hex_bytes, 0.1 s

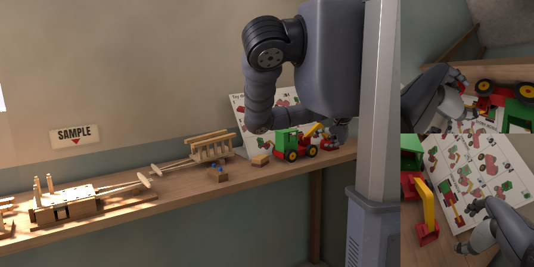R 552 306 1414, 0 100 0, -90 0 44, 67, tips 15 5 125, 24 88 125, 6 88 126, -10 40 66, -22 39 59. L 462 358 1216, -44 41 80, -67 -75 1, 36, tips 15 -9 124, 15 -75 126, 6 -43 74, -10 -40 66, -22 -39 59. Base. Camera 443, -2 24 97, 100 7 0

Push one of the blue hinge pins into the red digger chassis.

8008008008008008004C48008008008008008008008008008008008008008008008668197EB8948A07A2C168007D47FE800822801800800800800800800800800800800800800
